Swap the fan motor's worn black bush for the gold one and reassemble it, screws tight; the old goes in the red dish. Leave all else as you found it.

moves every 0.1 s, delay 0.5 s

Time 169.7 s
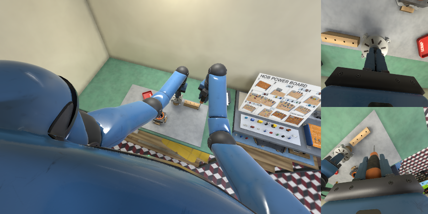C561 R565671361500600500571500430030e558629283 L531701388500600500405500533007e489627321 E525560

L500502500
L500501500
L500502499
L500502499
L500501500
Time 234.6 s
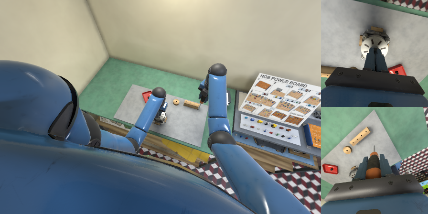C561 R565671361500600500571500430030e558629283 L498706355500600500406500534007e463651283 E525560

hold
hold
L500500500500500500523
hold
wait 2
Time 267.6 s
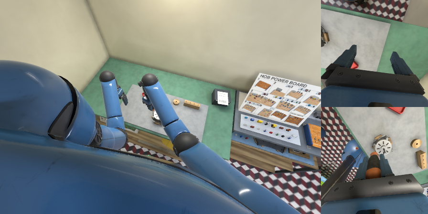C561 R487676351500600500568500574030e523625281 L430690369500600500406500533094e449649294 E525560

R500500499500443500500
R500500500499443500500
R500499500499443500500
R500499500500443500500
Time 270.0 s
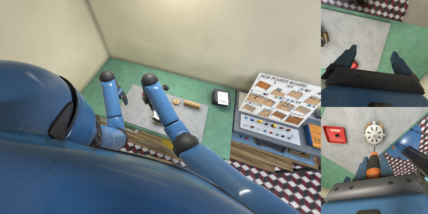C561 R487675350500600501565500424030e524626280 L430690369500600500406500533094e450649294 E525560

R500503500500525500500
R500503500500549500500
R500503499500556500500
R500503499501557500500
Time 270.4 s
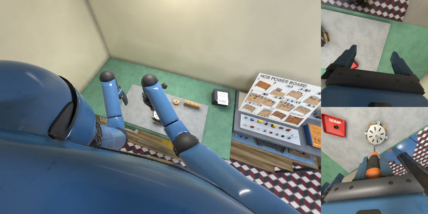C560 R487676351500600500572500431030e524625280 L430690369500600500406500533094e450649294 E525560

R500503499501558500500
R500503500500558500500
R500503500500559500500
R500503500500558500500
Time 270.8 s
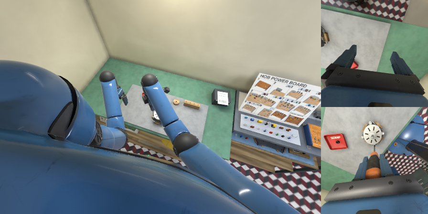C561 R487676351500600500534500406030e523625280 L430690369500600500406500533094e450649294 E525560

R500503500500558500500
R500503500501558500500
R500503500501558500500
R500503500501558500500
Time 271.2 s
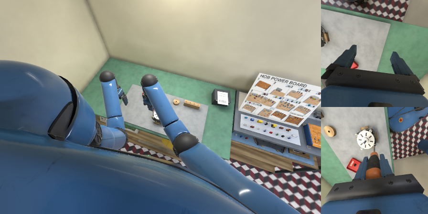C561 R487676351500600500450500413030e523625280 L430690369500600500406500533094e450649294 E525560

R500503500500558500500
R501503500500556500500
R501503500500543500500
R501503500501528500500
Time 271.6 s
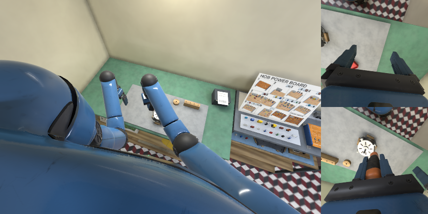C561 R487676351501600500401500483030e523625280 L430690369500600500406500533094e450649294 E525560

R500500500500490500500
hold
hold
hold
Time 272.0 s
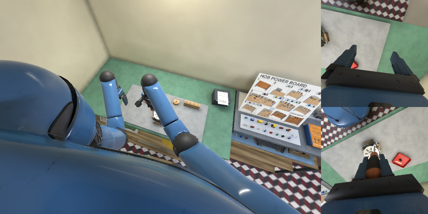C561 R487676351500600500420500560030e523625280 L430690369500600500406500533094e450649294 E525560

hold
R500501500501520500500
R500502500501539500500
R500503500501542500500
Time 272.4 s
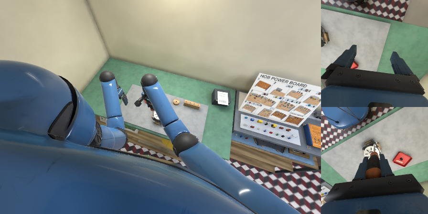C561 R487676351500600500418500557030e523625280 L430690369500600500406500533094e450649294 E525560

R500503500501538500500
R501503500500524500500
hold
hold
hold
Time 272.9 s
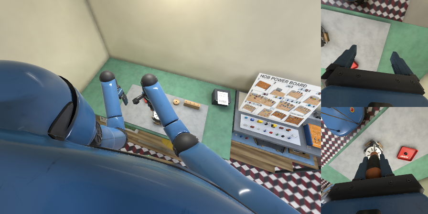C561 R487676351500600500437500578030e523625280 L430690369500600500406500533094e450649294 E525560

R500498500
R500494500
R500490500500502500500
R500486499500498500500
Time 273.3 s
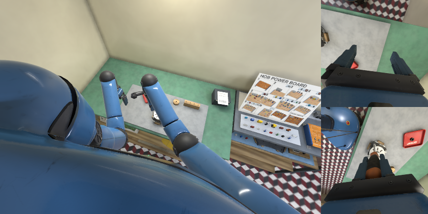C561 R487676351500600500467500594030e523625280 L430690369500600500406500533094e450649294 E525560

R500488498500478501500
R502494497500457501500
R505500497499447500500
R506501498499446499500
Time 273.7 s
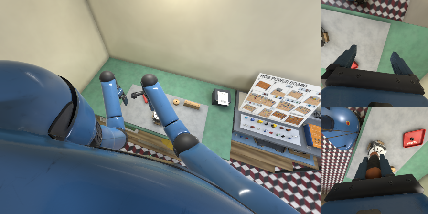C561 R487676350500600500468500595031e524625279 L431690369500600500406500533094e450649293 E525560

R508501498500446500500
R509500497500446500500
R510499496500446500500
R511499495499446500500
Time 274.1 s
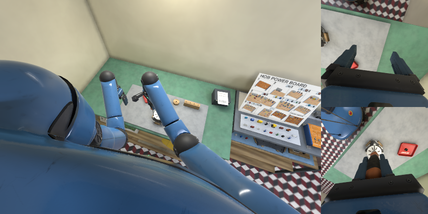C560 R488672350500600501431499572031e524626280 L430690369500600500406500533094e450649294 E525560

R511499495499446500500
R511500496500446500500
R511500496500445500500
R511500496500445500500
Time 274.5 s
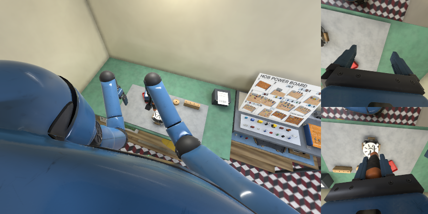C561 R491673349500600500400500498031e526628278 L430690369500600500406500533094e450649293 E525560

R510500497500446500500
R509500497500447500500
R508499497500446500500
R507499497500446500500
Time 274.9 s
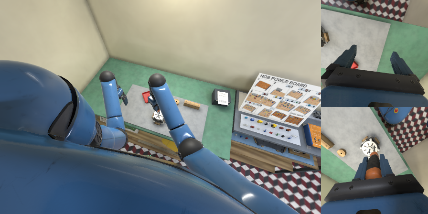C561 R496673347500600500434500425031e528630277 L430690369500600500406500533094e450649294 E525560

R505500498500446500500
R503500499500446500500
R501502500500446500500
R500504500500450500500
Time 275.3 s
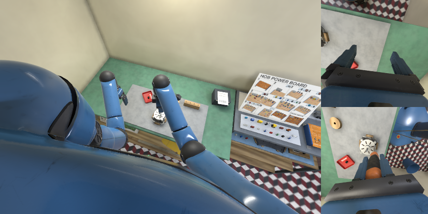C561 R501673346500600500511500401031e531632275 L430690369500600500406500533094e450649294 E525560

R500508500500469500500
R500510500500489500500
R500506500
hold
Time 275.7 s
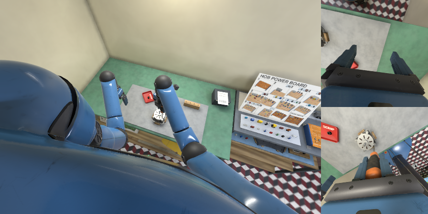C561 R502673345500600500581500441031e532634274 L430690369500600500406500533094e450649294 E525560

hold
hold
R500504500500524500500
R500504499501548500500
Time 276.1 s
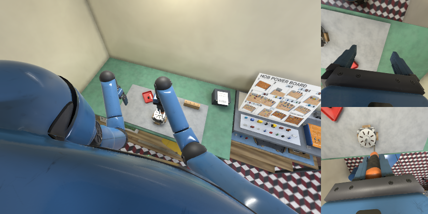C561 R502675346500600500597500476031e532634274 L430690369500600500406500533094e450649294 E525560

R500503499501557500500
R500503499500558500500
R500503499500558500500
R500503500500554500500
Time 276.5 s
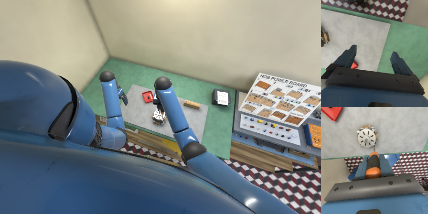C561 R502675346500600500596500471030e532634274 L430690369500600500406500533094e450649294 E525560

R500503500500541500500
R500503500500528500500
R500503500501521500500
R500503500501519500500
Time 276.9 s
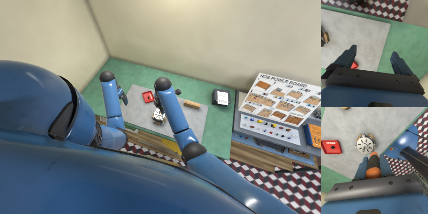C561 R502676345500600500542500409030e532634274 L430690369500600500406500533094e450649294 E525560

R500503500500519501500
R500503500500522501500
R499503500500536500500
R499503500501550500500
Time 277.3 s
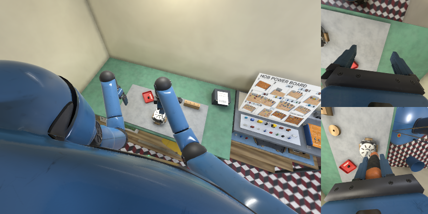C561 R502676345500600500487500401030e532634274 L430690369500600500406500533094e450649294 E525560

R499503500501556500500
R499503500501557500500
R500503501501557500500
R500504501501558501500
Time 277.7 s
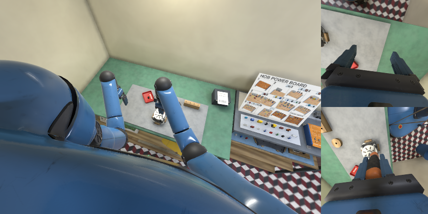C561 R502676345500600500456500410030e532634273 L430690369500600500406500533094e449649294 E525560

R500503501501558501500
R500503501501557500500
R500503501501557500500
R500503501501558500500
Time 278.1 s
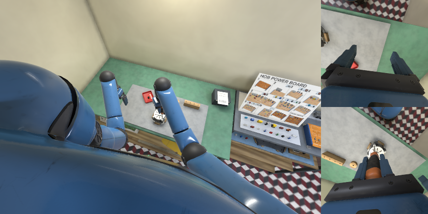C561 R502676345501600500404501473030e532634274 L430690369500600500406500533094e450649294 E525560

R500503501501558500500
R500503501501557500500
R501503501501557500500
R501503501501554500500
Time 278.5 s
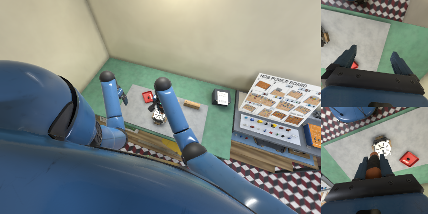C561 R502676345500600500417500556030e532634274 L430690369500600500406500533094e450649294 E525560

R501499500500534500500
R500495500500508500500
R500494500500478500500
R500496500500455500500
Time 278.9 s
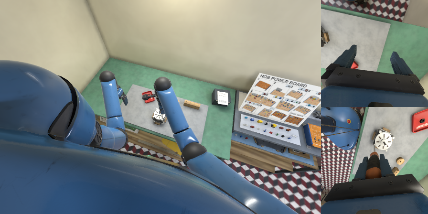C561 R502676345500600500489500599030e532634274 L430690369500600500406500533094e450649294 E525560

R500499499500445500500
R499499499500443500500
R499499499500443500500
R500499500500443500500
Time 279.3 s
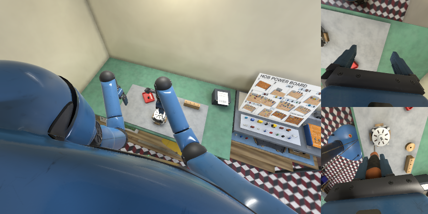C561 R502675345500600500522500598030e532634273 L430690369500600500406500533094e450649294 E525560

R501500500500443500500
R501500500500444500500
R500500499499443500500
R500499499499443500500
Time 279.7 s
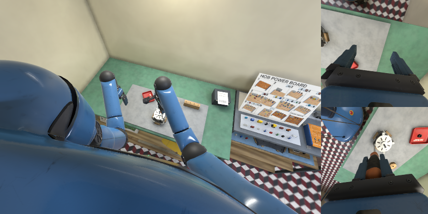C561 R502674345500600500443500582030e532634274 L430690369500600500406500533094e450649294 E525560

R500499500500443500500
R500500500500443500500
R500500499500443500500
R501499500500443500500
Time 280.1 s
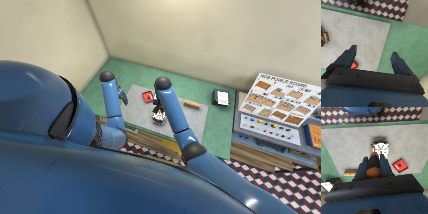C561 R502674345500600500400500509030e532634273 L430690369500600500406500533094e450649294 E525560

R501499500500443500500
R500499500500444500500
R500500500500444500500
R500500500500443500500
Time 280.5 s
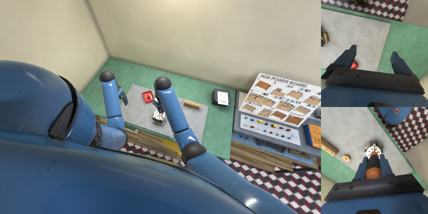C561 R502674345500600500429500429030e532634273 L430690369500600500406500533094e450649294 E525560

R500499500500443500500
R500499500500443500500
R500499500500443500500
R500500500500447500500
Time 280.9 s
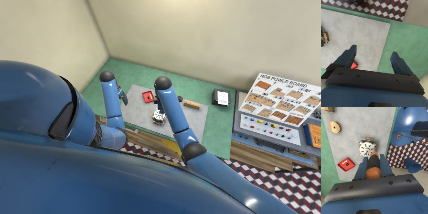C561 R502674345500600500508500400030e532634273 L430690369500600500406500533094e450649294 E525560

R500504500500467500500
R500508500500488500500
R500506500
hold
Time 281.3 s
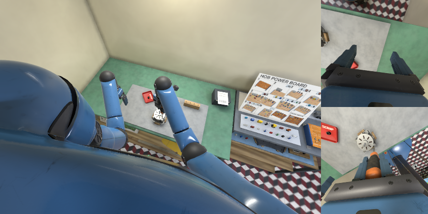C561 R502674345500600500582500442030e532634273 L430690369500600500406500533094e450649294 E525560

hold
hold
R500503500500525500500
R500504499500549500500
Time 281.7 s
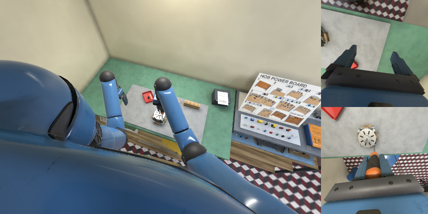C561 R502676345500600500598500480030e532634273 L430690369500600500406500533094e450649294 E525560

R500504499500557500500
R500503499500558500500
R500503499500558501500
R500504499500558501500
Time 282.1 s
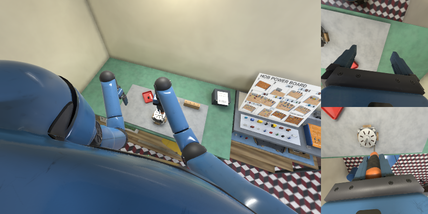C561 R502676345500600500597500475030e532634274 L430690369500600500406500533094e450649294 E525560

R500504499500558500500
R500504500500558500500
R500504500500558500500
R499504500501558500500
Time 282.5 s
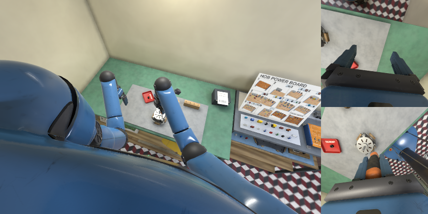C561 R502676345501600500545500411030e532634274 L430690369500600500406500533094e450649294 E525560

R499504500501558500500
R500504500501558501500
R500504500501558501500
R500503500500558500500
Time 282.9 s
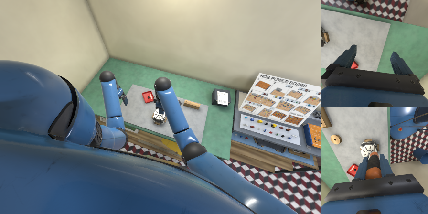C560 R502676345500600500460500408030e532634274 L430690369500600500406500533094e450649294 E525560

R499504501500558500500
R500504500501558500500
R500504500501558500500
R500504500501558500500
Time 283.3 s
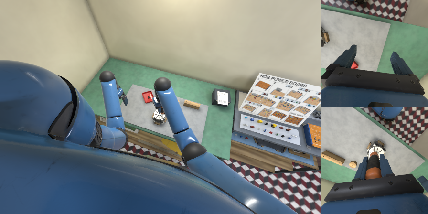C561 R502676345500600500404500471030e532634274 L430690369500600500406500533094e450649294 E525560

R500504501501558500500
R500504501501558500500
R501504501501558500500
R501503500501554500500
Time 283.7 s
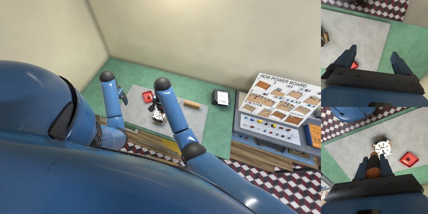C561 R502676345500600500417500555030e532634274 L430690369500600500406500533094e450649294 E525560

R501499500501534500500
R500495500500509500500
R500494500500478500500
R500497500500454500500
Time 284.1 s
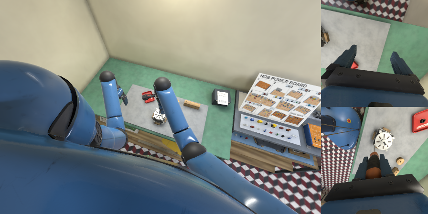C561 R502676345500600500489500599030e532634274 L430690369500600500406500533094e450649294 E525560

R500499499500445500500
R500499499500444500500
R500499499500444500500
R500500500499443500500
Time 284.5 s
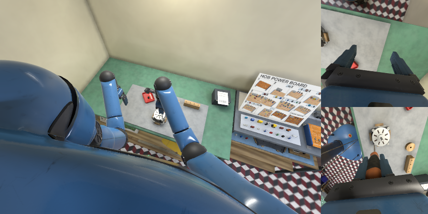C561 R502675345500600500522500598030e532634273 L430690369500600500406500533094e450649294 E525560

R500500500499443500500
R500499500500443500500
R500499499500443500500
R500500499500443500500
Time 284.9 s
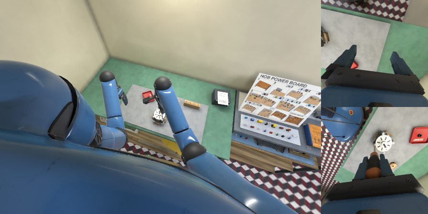C561 R502674345500600500443500582030e532634273 L430690369500600500406500533094e450649294 E525560

R501500499499443500500
R501499500499443500500
R500499500500443500500
R500500500500443500500
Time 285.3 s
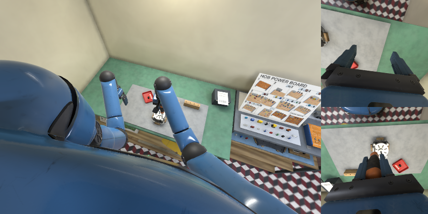C561 R502674345500600500400500509030e532634273 L430690369500600500406500533094e450649294 E525560

R500500500500444500500
R500499500500444500500
R501499500500443500500
R501499500500443500500
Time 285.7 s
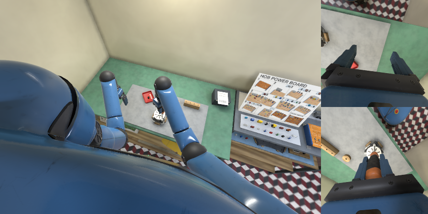C561 R502674345500600500429500429030e532634273 L430690369500600500406500533094e450649294 E525560

R500500500500443500500
R500500500500443500500
R500500500499443500500
R500500500499447500500
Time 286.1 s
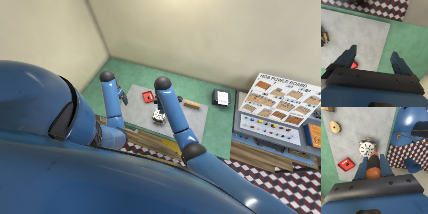C561 R502674345500600500508500400030e532634273 L430690369500600500406500533094e450649294 E525560

R500504500500467500500
R500507500
R500506499500498501500
hold
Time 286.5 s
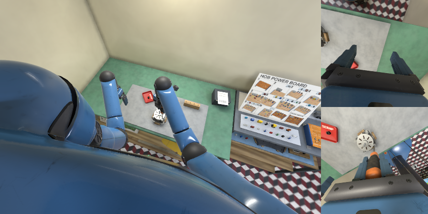C561 R502674345500600500582500443030e532634273 L430690369500600500406500533094e450649294 E525560

R500504499500500500500
hold
R500504500499505500500
R500504500500525500500
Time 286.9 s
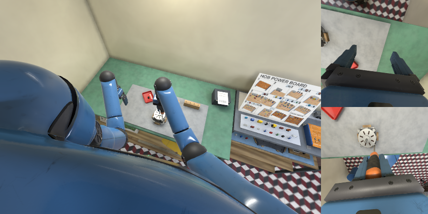C561 R502676345500600500598500479030e532634274 L430690369500600500406500533094e450649294 E525560

R500504499500546500500
R500504499500555500500
R500504499500558500500
R500504499500558500500
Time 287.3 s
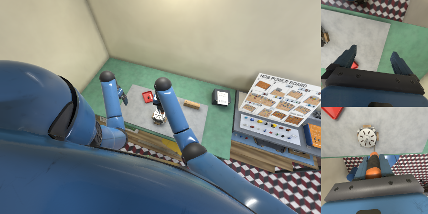C561 R502676345500600500598500479030e532634273 L430690369500600500406500533094e450649294 E525560

R500504499500555500500
R500504499500542501500
R500504500500528501500
R500504500500521500500
